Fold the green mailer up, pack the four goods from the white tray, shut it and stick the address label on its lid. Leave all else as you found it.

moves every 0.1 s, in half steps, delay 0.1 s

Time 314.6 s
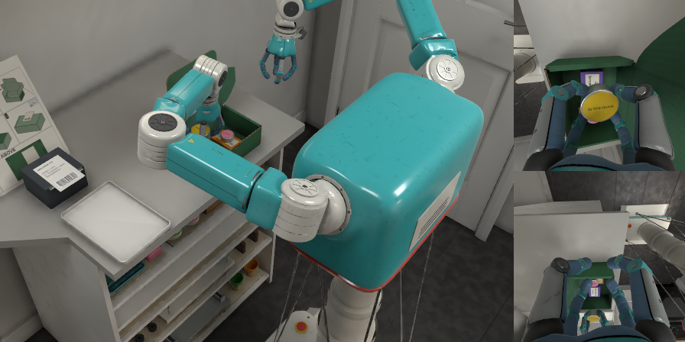C544 R524746604488599488505488401034t500476623i524500623m500524623r476500623e598668611 L473760556486598513401487494046t500530623i529500623m500470623r470500623e460700481

L505560503
L502556498e503526505
L502544498
L502524498
L500506498
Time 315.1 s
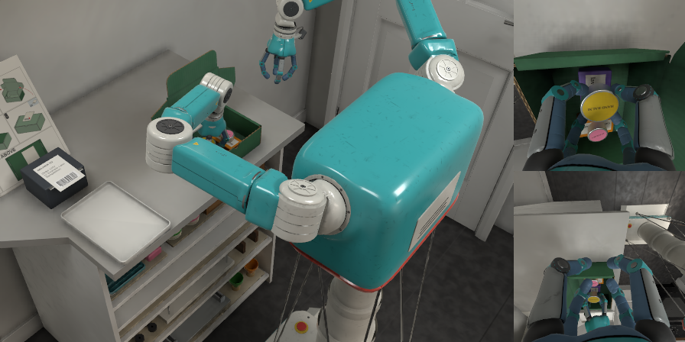C544 R524746604488599488505488401034t500476623i524500623m500524623r476500623e598668611 L475775559486598513401487494046t500530623i529500623m500470623r470500623e462708484

hold
hold
R494492501503488503500 L502498498t500476489i466500481m500533482r535500481
R485488501505476505500i501500500 Lt500492497i487500496m500512496r513500496
R484486500506472508500 Lt500501500i501500500m500499500r499500500
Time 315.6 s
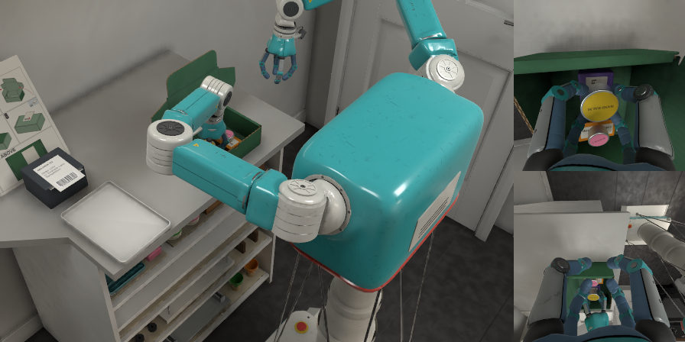C544 R523746604488599488509489401034t500476623i524500623m500524623r476500623e597668611 L475777559486598513401487494046t500530623i529500623m500470623r470500623e462708484

R484484500506472508500t500499500m500501500r499500500 L500492498t500502500i502500500m500498500r498500500
R485484501506472508500 L502460498t500503500i503500500m500497500r498500500
R485486501506472510500 L500426498t500503500i503500500m500497500r497500500
R484486500508470510500 L496412491t500507500i508500500m500493500r493500500
R483486502508470508500i501500500 L490416481t500505500i506500500m500494500r494500500
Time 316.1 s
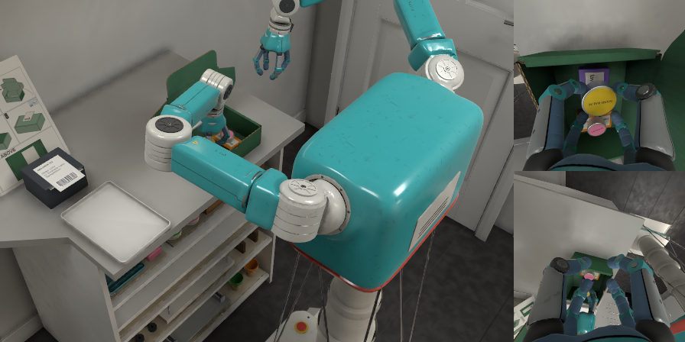C544 R518743605484598490535496406036t500475623i524500623m500525623r475500623e596669611 L475769559486598513401487494054t500534623i533500623m500467623r466500623e462704484

R484484500506472508500 L476426462r496500500
R485486501506472508500 L463436445
R484484500506472508500 L456442433
R484484500506472508500t500499500m500501500r499500500 L453446428
R484486500506472508500 L457452435500502500500
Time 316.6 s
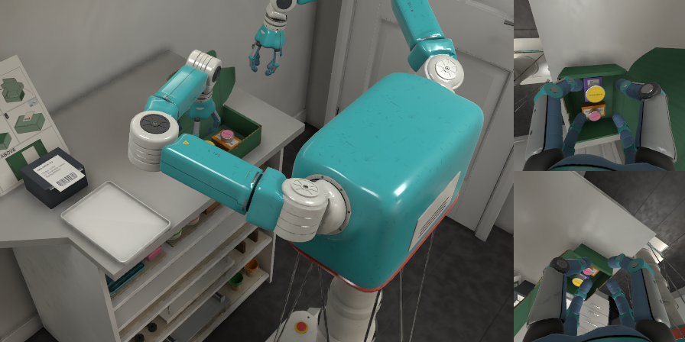C544 R513739605478597492561507421036t500475623i525500623m500525623r475500623e594671611 L466749545486598513401487494064t500539623i539500623m500461623r461500623e454692466

R485486503506472508500t500499500i501500500 L463458446500508502500i499500500m500501500r501500500
R485486503506472510500m500501500 L469464464500518502500t500496500i493500499m500507499r507500499
R485486503506472510500t500499500r499500500 L471468481503530503500t500497500i497500500m500503500r503500500
R484486500506472508500 L472474496505546505500t500495500i493500499m500507499r508500499
R484484500506472508500 L472474506506560508500t500489497i485500496m500515496r516500496
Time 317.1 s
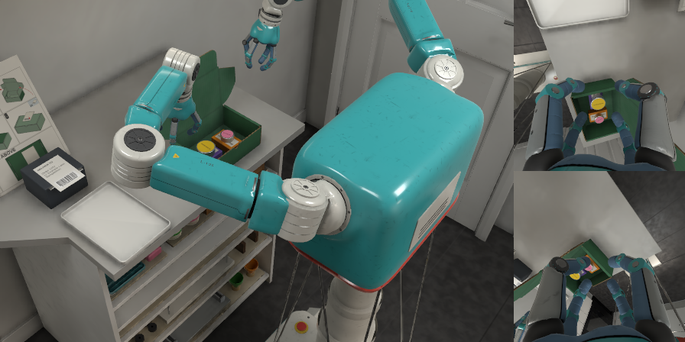C544 R508736606474596491578516439039t500474623i526500623m500526623r474500623e593672612 L457740535487598516401485507058t500537623i535500623m500465623r465500623e451689455

R484484500506472508500 L470474516508572510500t500498500i497500500m500503500r503500500
R485484503506472508500i501500500m500501500 L470474522510580510500t500493499i491500498m500509498r509500498
R485484503506470508500 L474478525510580510500t500502501i505500502m500495502r494500502
R485486501506470508500t500499500r499500500 L476480523508574510500t500499501i502500502m500498502r497500502
R484484500506472510500 L478482524508570510500i504500502r496500502
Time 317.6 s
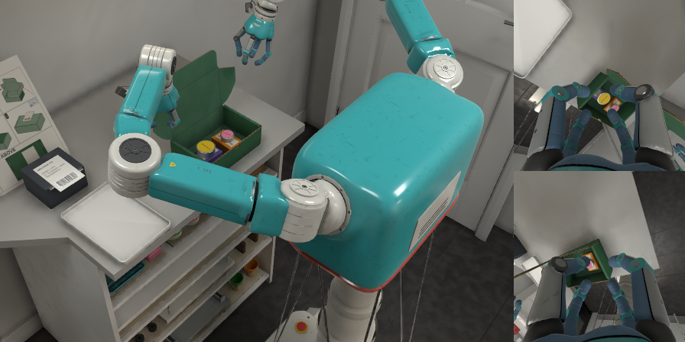C544 R503733607470595489590525464040t500473623i527500623m500527623r473500623e591674612 L449734540495595530428475565041t500529622i526500621m500474621r474500622e450691452

R483486502506472510500 L480484524508570508500t500498501i499500501m500501501r501500501
R483486502506472508500e491502496 L478482524508570508500t500496499i492500498m500507498r508500498
R485488501506474508500 L479484522508566510500t500498500i498500500m500502500r502500500
R492488500505484505500 L489490514505540507500
L499494504502514502500m500498501
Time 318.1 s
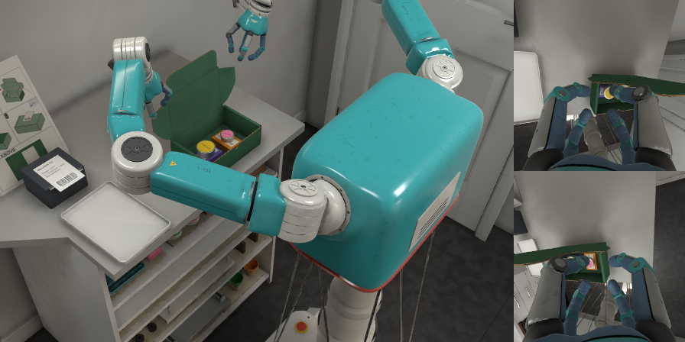C544 R498729608465593486594534492041t500472623i527500623m500527623r472500623e589676612 L443730547510593536488465593040t500527623i525500623m500474623r474500623e451695459

hold
Li501500500
R500502498 L502502500
R491524496 L504524511
R479550493498502500500 L506548520500498500500
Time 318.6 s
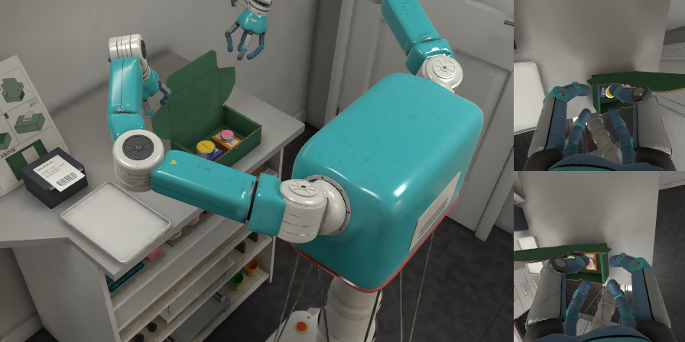C544 R498729608465593486594534493041t500472623i527500623m500527623r472500623e589676612 L443730547511593536490465593041t500527623i527500623m500473623r473500623e451695459

R471562493496504499500 L505562524500496500500
R475556492t500504500i495500500m500495500r505500500 L508558520500496500500t500496500i496500500m500504500r505500500
R492530490500502500500t500512500i487500500m500487500r513500500 L515532505500492498500t500488500i488500500m500512500r513500500
R509508486t500512500 L521506488501488496500t500488500i488500500m500512500
R516498485t500513499i487500499m500488499r513500499 L521498480499486496500t500488500i487500500m500513500r513500500
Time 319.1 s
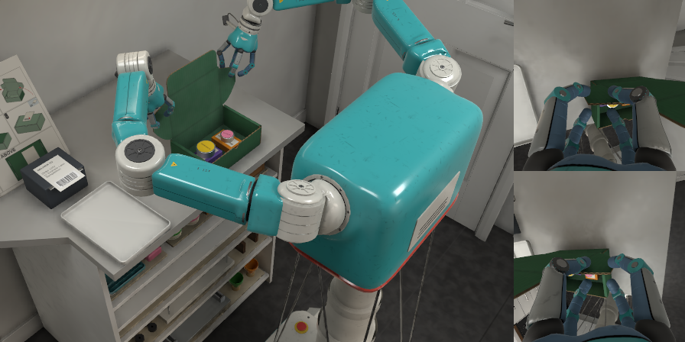C544 R493743606466593486594533490028t500479623i521500624m500521624r479500624e583682611 L445743552510593536485465593029t500521623i522500624m500478624r479500624e451702461

R515498487t500508496i488500494m500488494r512500494 L519498482499486496500t500496498i493500497m500507497r508500497
R510498492t500515491i477500486m500477486r522500486 L512498491t500487493i480500489m500519489r520500489
Rt500512493i481500488m500481489r518500489 Lt500488492i481500488m500518488r519500488
Rt500511495i483500490m500483491r515500492 Lt500489494i484500490m500515491r516500490
Rt500513492i479500486m500479486r520500487 Lt500488492i480500486m500518488r521500485
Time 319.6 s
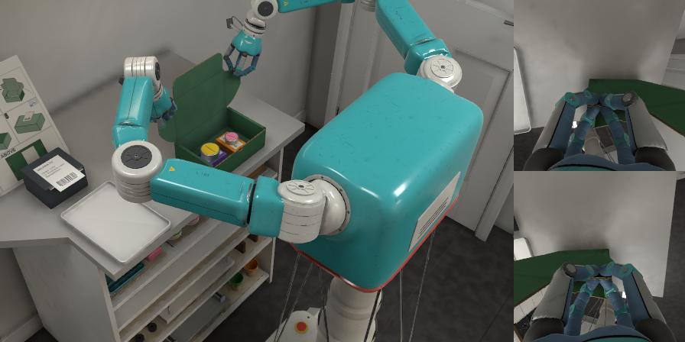C544 R495744603466593486594533490005t500490620i509500620m500508620r492500619e585682612 L448744549510593536477466591004t500510620i510500620m500492619r491500621e450701458

Rt500516490i475500482m500475482r524500483 Lt500485490i476500482m500521484r524500481
Rt500516489i474500481m500475480r524500482 L500496498500500500500t500485490m500522483r525500480
Rt500517489i474500480m500474479r525500481 Lt500485490i476500482m500523483
Rt500517488i473500479m500473478r525500480 Li475500481m500523482r526500479
Ri473500478m500473477r526500479 Lt500484489i474500480m500524481r527500478
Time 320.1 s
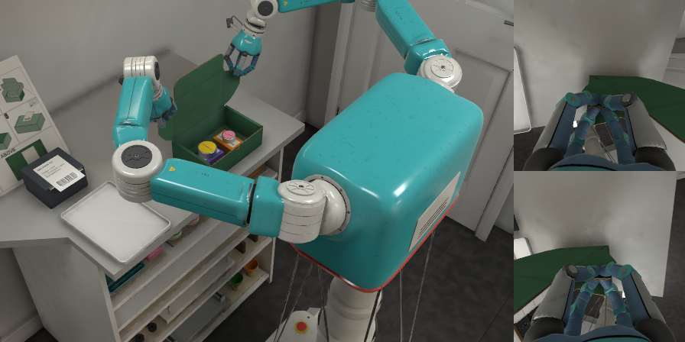C544 R495743603466593485594533490003t500492620i508500621m500508621r492500620e584682612 L448744549510593536477467592002t500508620i509500620m500492619r492500620e450701458

Rt500517487i472500477m500472476r527500478 Li474500479m500525480r527500477
R502496498500504500500t500518487i471500476m500471475r528500477 L502496498500494500500t500483488i473500478m500526479r528500476e500490498
R507498487494528501500t500519486i471500475m500471474r528500476 L513496495502470492500t500483487i472500477m500526478r529500474
R512500476487552501500i470500474m500470473r529500475 L527498490504446484500t500481486i471500475m500528476r530500472
R515500469483564502500t500519485i469500473m500469472r529500474 L533500489504436482500t500480484i469500472m500529473r532500469
R514500466481566502500t500520484i468500470m500468469r530500472e510462490 L535500491504434482500t500480484i468500470m500530472r532500468
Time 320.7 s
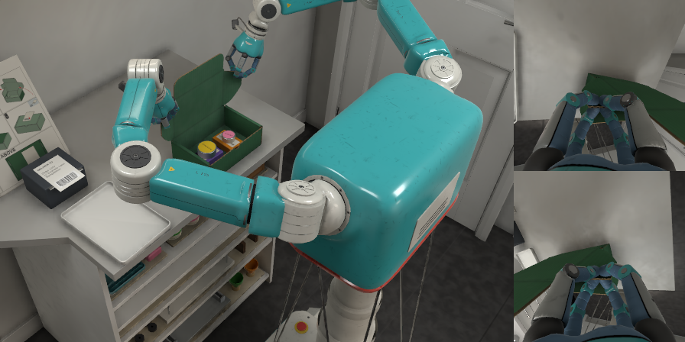C544 R496744601462592489588532464002t500492620i508500621m500508621r493500620e587678612 L451744548507592539451469581002t500508619i509500620m500493619r492500620e449700454

R507502467479566503500t500521483i467500468m500467467r532500470 L535500498504434480500
R501502467479566503500 L534498504505436477500
R497502467477566503500 L533500509508436475500
R493502468476564505500 L532500513508436475500
R487502468474564506500 L529498519510436476500t500481485i468499471
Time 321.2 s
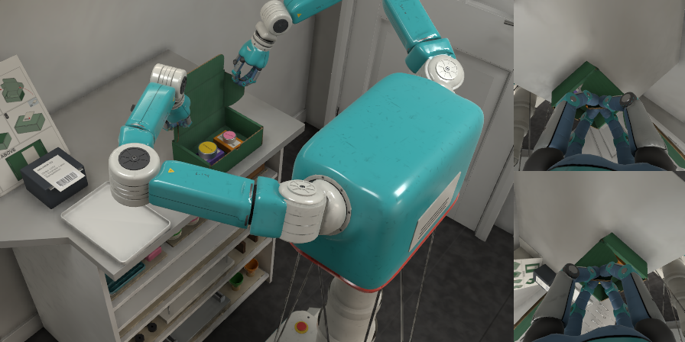C544 R497744593455589497548521415002t500493619i508500620m500508621r493500620e586668606 L459745549497589545409480535001t500507619i509500620m500492619r493500620e449698454

R482502471472564508500 L528498523512436474500
R479502475469562509500e472476469 L523498526513438470500
R477502476469560509500t500520485i467501469m500466466r533501468 L520498529513440470500
R474502480469560511500 L516498530515440469500t500482487i468499471m500532469r533499467
R471502483466560513500t500519486i466501469m500465464r534501467 L513498532517440469500
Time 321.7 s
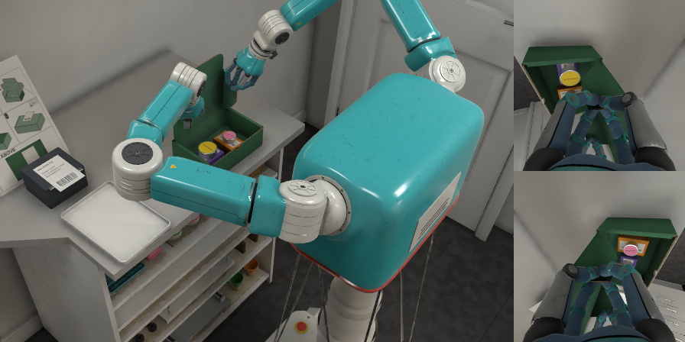C544 R492744588450586505489499401003t500493619i509500621m500509622r491500622e579660597 L464744554488587549403501475003t500507618i509500620m500491621r491500621e451699459

R468502489466560515500i466501469m500464463r534501466 L507498532518442467500i468499471m500533467r534499466
R467502493466556515500t500518487i466501468r534501465 L503498533518444467500t500483488i468498470r534499465
R473502494471544512500i466501468m500463461r535501464e466478449 L502498529516454473500i468498470m499534465r534498464
R479500495477534511500t500517488i466502468r535502464e460462421 L501496523515468479500t500484489i468498470r534498464
R480496498483528513500t500517489i467502468m500463460r535502464e464470422 L502492517516474483500t500484490i468498471m499535464r534498464
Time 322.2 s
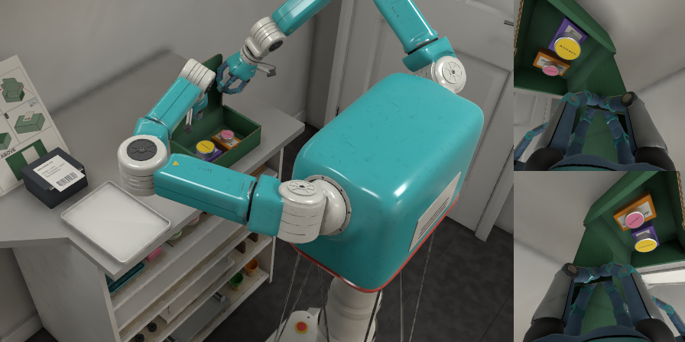C544 R486744587446584510444474421003t500494618i509500621m500511623r491500622e570653583 L463745561482584552431527433004t500507618i509500620m500490622r491500622e452703465

R480494498483526513500t500516490i467502469r535502464e472486442 L506492518516476485500i468498471m499535464r535498464e505572513
R486494499485518511500i467502469r535502463e484496470 L505492515511482486500t500485491i468497471m499535463r535498464e508592512
R489496495i467502469m500462459r535502462 Li468497471m499536462r535498463e505554503
Rt500515491i467503470r536502462 Li468497471m499536462r535497462
Ri467503470r536503461 Lt500486492i469497472m499536462r535497462
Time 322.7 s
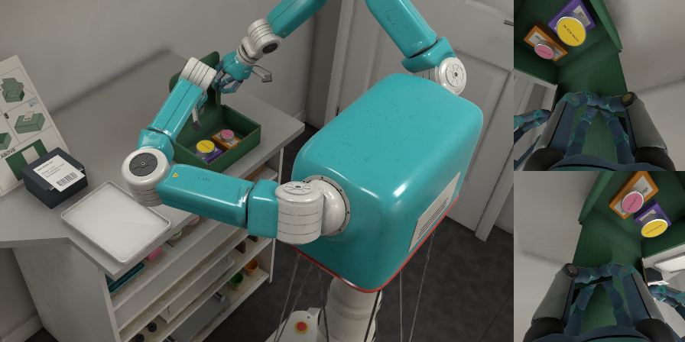C544 R483744587445582514433467433003t500494618i509500620m500511623r490500623e566651574 L462744563480582553445535424004t500506618i509500620m500489622r490500622e453714467

Ri467503470m500462458r536503461 Li469497472m499536461r535497462
R502496490502482502500t500514492i467503470r536503461 L509496496501520504500i469497472m499536461r535497461
R515498489513456497500i467503470r536503460 L514496485495546515500t500487493i469496472m499536461r535497461
R523498489520440492500i467504470m500462457r536503461 L515496477491560523500i469496472m499536460r536497461
R525498489524436493500t500513492i467504470r536503461 L516496473490564526500i469496472m499536460r535497462
